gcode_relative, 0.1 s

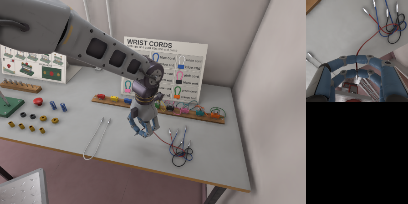R 784 109 103, -6 -2 -100, 31 -95 0, 0, tips 19 -6 131, 18 5 130, -18 9 130, -18 -9 131. Camera 601 -259 622, 38 63 -67, 87 -49 3

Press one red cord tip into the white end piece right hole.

G91 G1 X0.0 Y0.0 Z0.0 A0.0 B0.0 C0.0 S0.6
M100 (thumb) 0.0 -12.0 25.0
M100 (index) 0.0 31.0 31.0
